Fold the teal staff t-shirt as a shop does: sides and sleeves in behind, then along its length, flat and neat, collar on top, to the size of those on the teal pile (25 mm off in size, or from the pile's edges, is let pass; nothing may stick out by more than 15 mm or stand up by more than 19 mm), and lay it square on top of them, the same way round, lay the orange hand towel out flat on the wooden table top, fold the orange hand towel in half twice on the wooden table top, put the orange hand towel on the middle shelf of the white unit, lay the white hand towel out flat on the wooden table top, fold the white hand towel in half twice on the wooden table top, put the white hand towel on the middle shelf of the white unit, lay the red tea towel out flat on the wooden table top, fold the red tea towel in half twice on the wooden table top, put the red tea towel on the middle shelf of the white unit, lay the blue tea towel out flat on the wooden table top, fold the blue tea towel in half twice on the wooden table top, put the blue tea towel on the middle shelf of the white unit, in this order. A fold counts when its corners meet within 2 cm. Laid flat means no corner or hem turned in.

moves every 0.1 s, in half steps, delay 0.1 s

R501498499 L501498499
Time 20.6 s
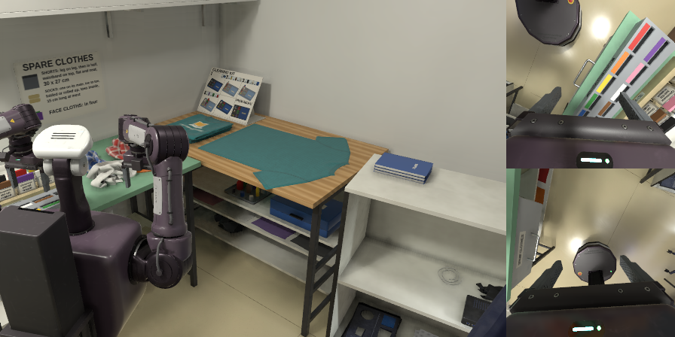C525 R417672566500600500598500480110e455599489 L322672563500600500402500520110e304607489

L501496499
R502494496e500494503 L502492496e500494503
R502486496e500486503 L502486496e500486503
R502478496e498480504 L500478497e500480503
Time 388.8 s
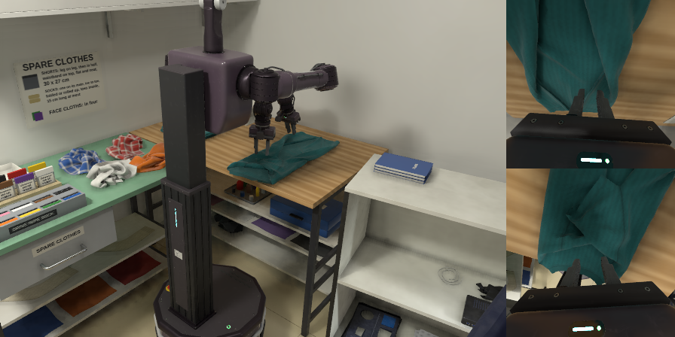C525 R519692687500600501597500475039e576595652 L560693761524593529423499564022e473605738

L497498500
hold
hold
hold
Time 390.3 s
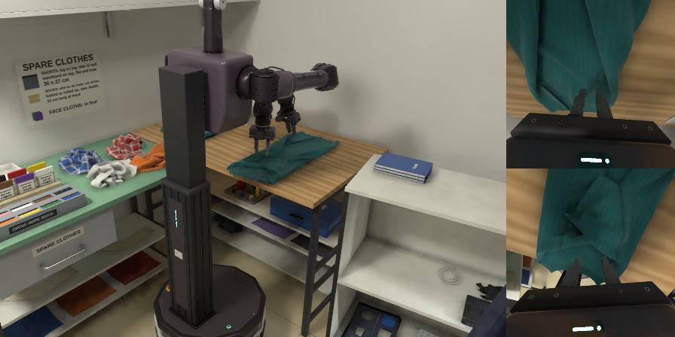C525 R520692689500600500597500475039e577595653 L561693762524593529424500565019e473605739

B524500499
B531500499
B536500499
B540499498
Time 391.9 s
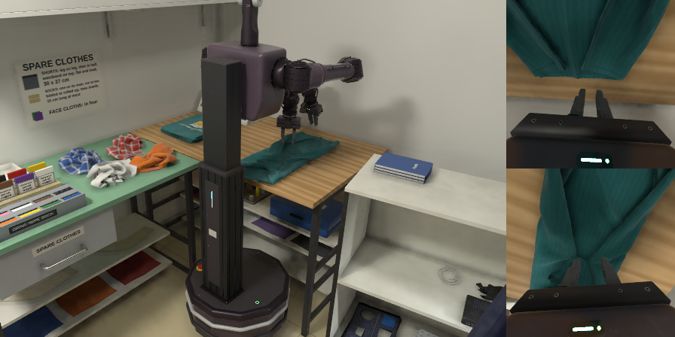C525 R551692724500600500596500474039e608595688 L593693797524593529424500565019e505605775

hold
hold
hold
hold
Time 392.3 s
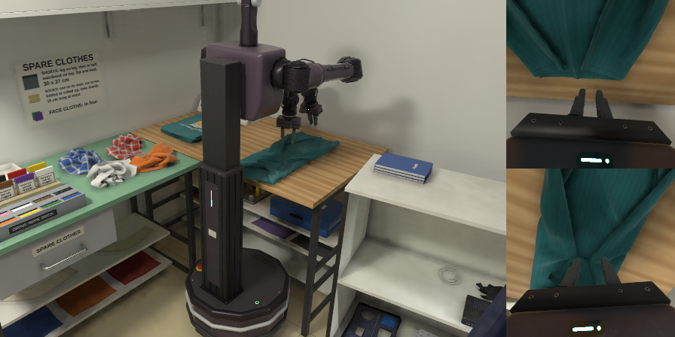C525 R551692724500600500596500474039e608595688 L593694797524593529424500565019e505605775

hold
hold
R493508495500502500500 L503506489500500500508
R489518494500502500503 L511516477501500499524
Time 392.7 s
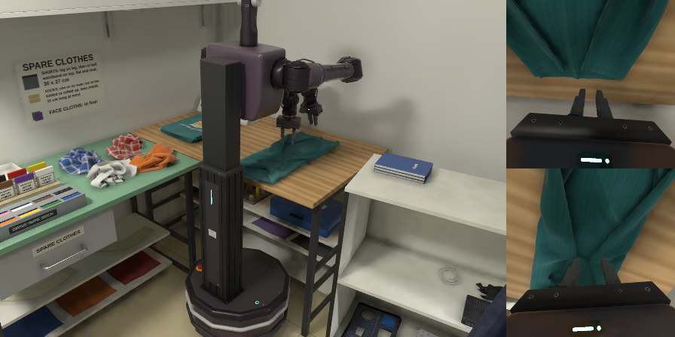C525 R551693724500600500596500473039e608595688 L593694796524593529424500565019e506605774

R484528491500504500500 L518526466
R479534489500506500500 L519530461501498499534
R479536489500506500500 L518532463503498497500
R482536489500506500500 L515530468503498497519
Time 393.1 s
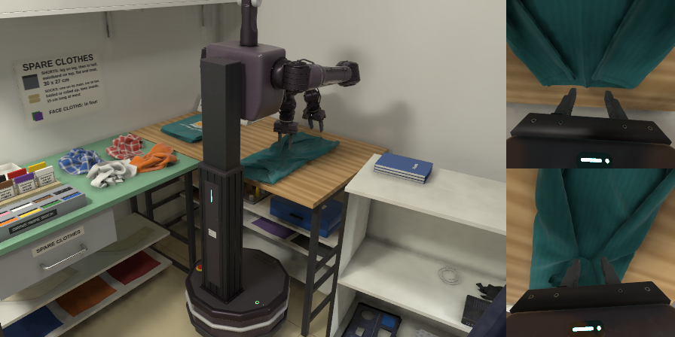C525 R547701722500600500595500469042e605601690 L598702788525592530424499565065e510610770

R488534492501506499500 L508530476
R492532494500504500500 L504528486500500497500
R493530495500502500500 L499526493
R496528498e493514504 L496524496501500499500
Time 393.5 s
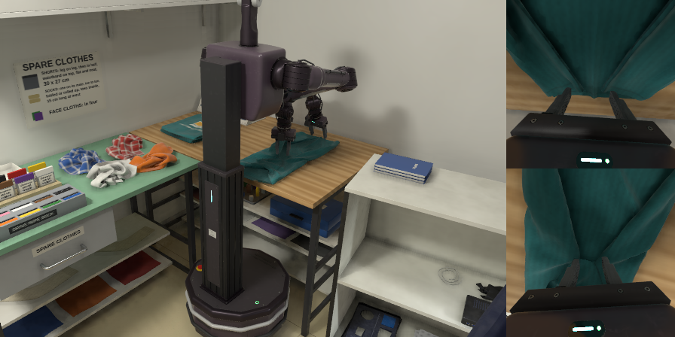C525 R545709721500600500594500466042e604606691 L599708786526591531423500564072e512614767

R496526498e496508504 L496522496
R499522499 L497520497
R497518497 L497514500
R499512499 L497510497
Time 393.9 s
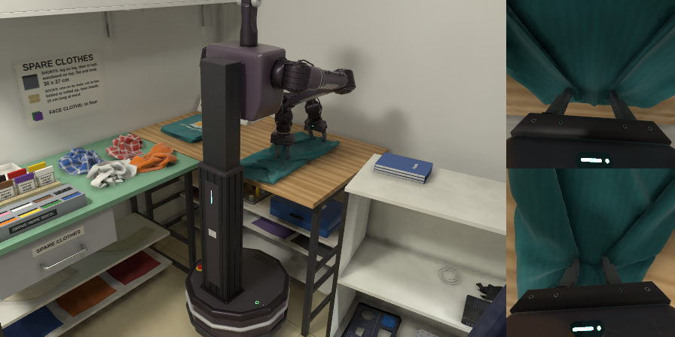C525 R545713721500600500594500466042e602608692 L599712786526591531423500564072e512617765

R499506499
hold
hold
hold
hold
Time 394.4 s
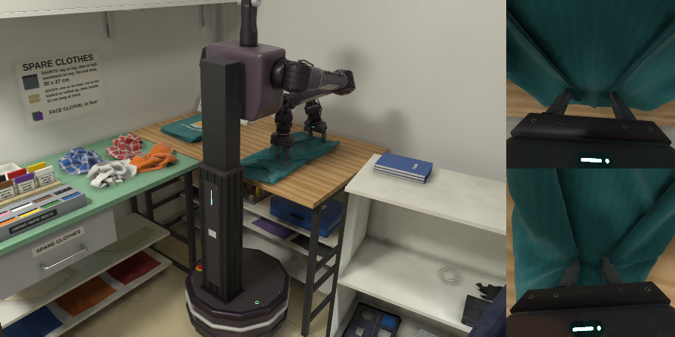C525 R545713721500600500594500466042e602609691 L599713785526591531423500564072e512617765

L499500501
L502500506
L506500510
L509500510
L509500513
